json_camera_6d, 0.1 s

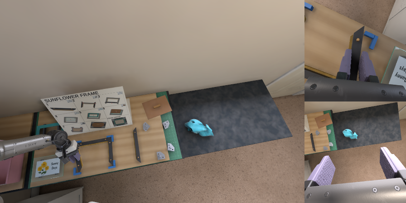R 416 105 238, -3 -18 98, 98 -20 -1, 94. L -431 318 785, 26 81 53, -91 39 -15, 19. Base. Head 10 68. Camera 933, 0 -37 -93
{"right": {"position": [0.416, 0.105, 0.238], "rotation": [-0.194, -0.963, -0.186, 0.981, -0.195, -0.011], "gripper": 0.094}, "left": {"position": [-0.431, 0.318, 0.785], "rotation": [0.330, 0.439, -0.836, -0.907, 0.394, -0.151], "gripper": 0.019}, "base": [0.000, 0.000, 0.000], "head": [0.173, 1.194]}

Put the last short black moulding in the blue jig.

{"right": {"position": [0.416, 0.105, 0.238], "rotation": [-0.194, -0.963, -0.187, 0.981, -0.195, -0.011], "gripper": 0.094}, "left": {"position": [-0.450, 0.327, 0.794], "rotation": [0.174, 0.488, -0.855, -0.975, 0.210, -0.079], "gripper": 0.010}, "base": [0.000, 0.000, 0.000], "head": [0.170, 1.193]}
